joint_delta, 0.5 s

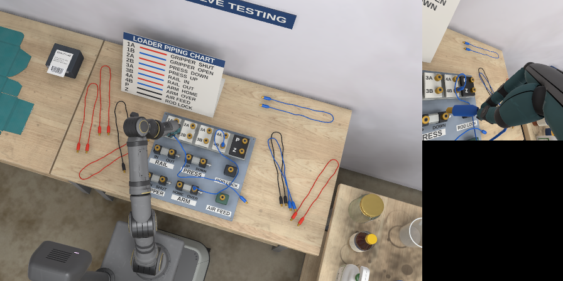R joints -7 15 16 56 138 -98 -123, 487 32 337, -10 -9 -99, 67 -74 0, 0, tips 14 33 105, 14 43 105, 5 38 52. Torso joints 495. Base. Camera 31 -221 1957, 28 7 -96, 29 -96 2

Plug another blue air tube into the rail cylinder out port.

R523464501854490742654500t500513496i502488496m500500500 B500500500
